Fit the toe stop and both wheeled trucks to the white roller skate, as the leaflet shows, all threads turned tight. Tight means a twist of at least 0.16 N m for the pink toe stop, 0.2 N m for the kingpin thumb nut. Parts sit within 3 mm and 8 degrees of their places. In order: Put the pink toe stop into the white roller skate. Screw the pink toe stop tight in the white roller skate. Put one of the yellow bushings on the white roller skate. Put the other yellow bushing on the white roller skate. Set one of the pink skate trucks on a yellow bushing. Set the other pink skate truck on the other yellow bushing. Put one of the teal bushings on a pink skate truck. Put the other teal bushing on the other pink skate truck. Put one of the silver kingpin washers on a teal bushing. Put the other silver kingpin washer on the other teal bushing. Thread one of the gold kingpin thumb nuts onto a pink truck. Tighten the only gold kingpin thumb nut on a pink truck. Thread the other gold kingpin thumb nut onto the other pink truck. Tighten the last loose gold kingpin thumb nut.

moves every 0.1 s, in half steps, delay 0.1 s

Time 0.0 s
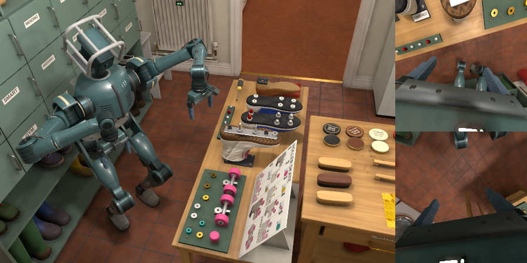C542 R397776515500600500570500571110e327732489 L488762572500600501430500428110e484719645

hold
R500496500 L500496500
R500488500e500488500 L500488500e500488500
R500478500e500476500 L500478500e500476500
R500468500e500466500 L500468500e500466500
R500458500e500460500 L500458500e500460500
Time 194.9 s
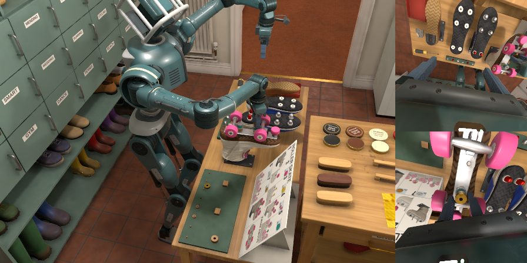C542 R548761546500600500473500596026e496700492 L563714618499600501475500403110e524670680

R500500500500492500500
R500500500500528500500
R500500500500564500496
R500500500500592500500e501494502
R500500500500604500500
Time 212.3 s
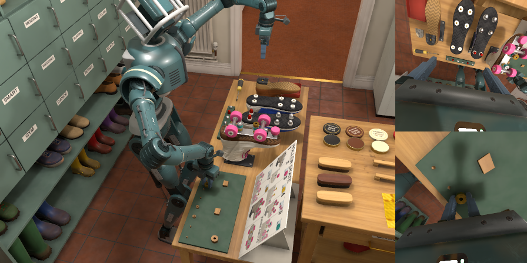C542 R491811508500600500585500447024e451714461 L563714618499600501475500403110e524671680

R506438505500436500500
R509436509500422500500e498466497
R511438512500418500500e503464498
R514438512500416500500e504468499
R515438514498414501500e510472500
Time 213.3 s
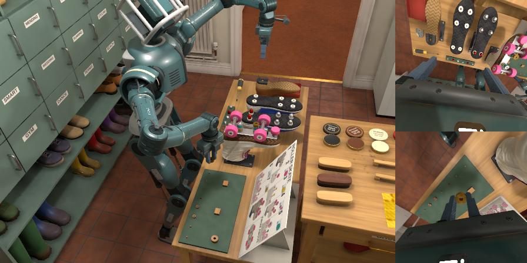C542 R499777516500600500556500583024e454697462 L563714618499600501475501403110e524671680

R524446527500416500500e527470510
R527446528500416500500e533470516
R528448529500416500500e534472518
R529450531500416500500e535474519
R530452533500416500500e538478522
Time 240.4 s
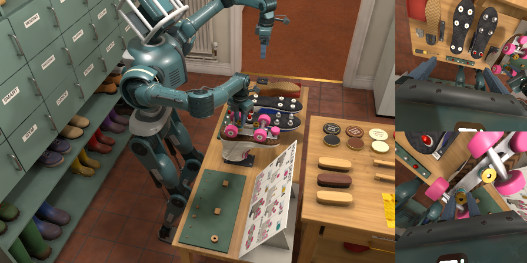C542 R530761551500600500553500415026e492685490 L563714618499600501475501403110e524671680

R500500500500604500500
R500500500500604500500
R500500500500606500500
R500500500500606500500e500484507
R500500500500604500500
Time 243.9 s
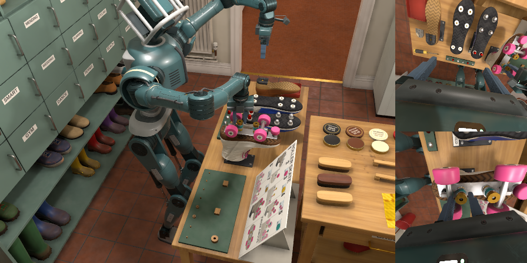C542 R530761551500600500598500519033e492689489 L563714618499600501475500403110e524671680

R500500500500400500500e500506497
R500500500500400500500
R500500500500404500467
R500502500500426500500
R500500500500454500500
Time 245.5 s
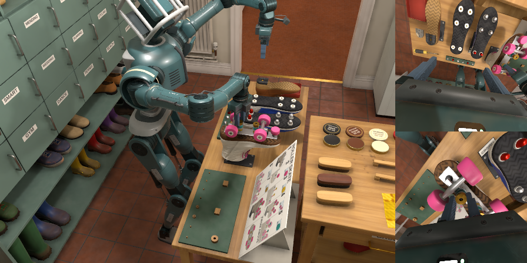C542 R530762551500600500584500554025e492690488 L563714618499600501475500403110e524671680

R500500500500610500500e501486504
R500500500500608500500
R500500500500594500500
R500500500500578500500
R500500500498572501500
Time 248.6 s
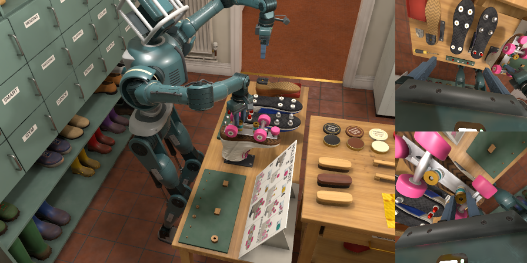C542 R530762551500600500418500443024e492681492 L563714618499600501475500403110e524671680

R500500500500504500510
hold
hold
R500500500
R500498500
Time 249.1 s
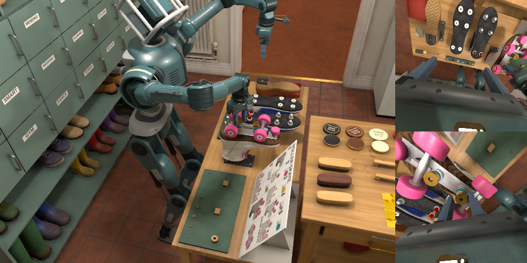C542 R530762551500600500417500444034e492681492 L563714618499600501475500403110e524671680

R500484500
R498468497
R489454488
R477444474
R465440456
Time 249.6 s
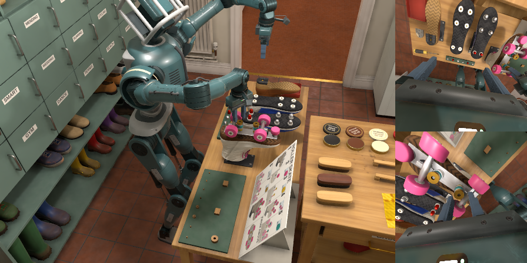C542 R527750547500600500417500444034e487676488 L563714618499600501475500403110e524671680

R453440443500500500526
R445446436
R443456432
R445468436
R453478443
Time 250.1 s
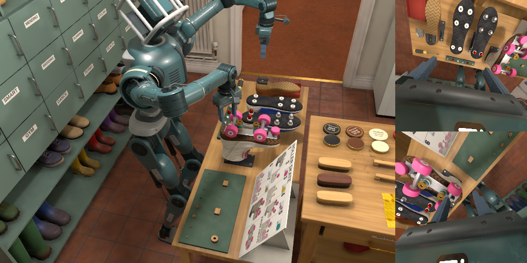C542 R512738529501600501417501444060e467673473 L563714618499600501475500403110e524671680

R463492455
R474506470
R486510483
R495510493
R499506498
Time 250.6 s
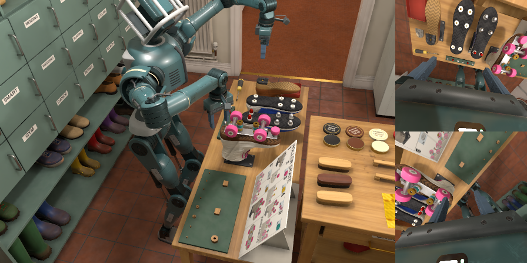C542 R507739523500600500417501444060e458677467 L563714618499600501475500403110e524671680

hold
hold
hold
hold
hold
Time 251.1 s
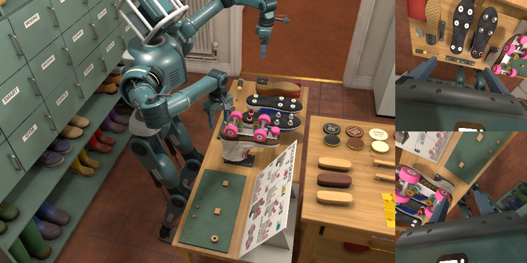C542 R507739523500600500417500444060e458677467 L563714618499600501475500403110e524671680

hold
hold
hold
hold
hold
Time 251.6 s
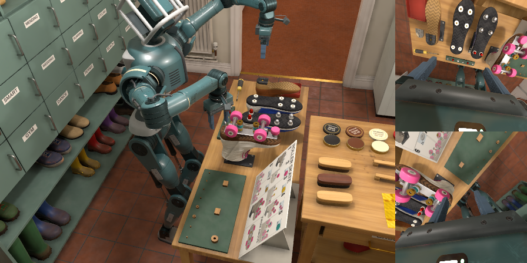C542 R507739523500600500417501444060e458677467 L563714618499600501475500403110e524671680

done
